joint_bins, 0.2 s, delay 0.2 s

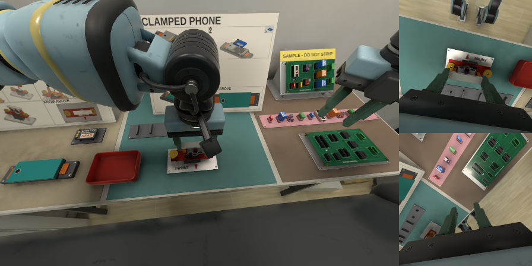R joints 144 72 -86 127 110 -104 97, 380 -323 179, 0 0 -100, -63 -78 0, 38. L joints 137 12 -95 111 -77 84 96, 388 -14 93, 0 1 -100, 2 100 1, 72. Torso joints 320. Base. Camera 212 -7 406, 56 -6 -83, -10 -99 0

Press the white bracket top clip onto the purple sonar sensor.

128 128 128 128 128 128 128 89 128 129 128 129 128 127 134 143 128 128 128 128
